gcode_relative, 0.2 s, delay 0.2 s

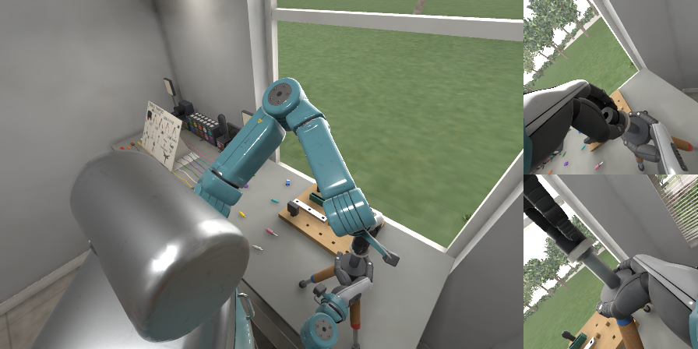R 421 228 233, 8 99 -9, 100 -9 -3, 36, tips 15 21 123, 23 76 125, 6 68 124. L 421 196 345, 0 0 -100, -67 -74 0, 29, tips 16 -26 124, 24 -69 125, 6 -71 125. Base. Camera 215 -142 863, -4 76 -65, 100 0 -6

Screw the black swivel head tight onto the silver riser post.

T1 G91 G1 X0.0 Y0.0 Z0.0 A0.0 B0.0 C0.0 S20.6
T2 G91 G1 X-0.7 Y0.0 Z-0.2 A-0.1 B-0.1 C-23.9 S15.0
T2 M100 (thumb) -1.2 9.7 2.8
T2 M100 (index) 0.0 -5.3 0.8
T2 M100 (middle) 0.9 -5.1 1.7
